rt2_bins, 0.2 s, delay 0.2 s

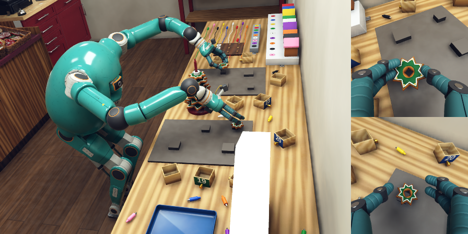R 787 -263 73, 70 20 -68, 41 -90 16, 55, tips 0 -37 145, 12 36 146, -12 36 147. L 669 226 62, 71 -18 -68, -37 -92 -14, 39, tips 0 28 146, 12 -24 146, -12 -31 147. Base. Camera 920 -1399 866, -27 79 -56, 96 23 -14

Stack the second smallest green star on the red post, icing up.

0 128 128 128 128 128 128 142 128 128 128 128 128 128 128 128 128 127 122 133 128 128 125 178 128 129 129 128 128 128 128 128 128 128 128 128
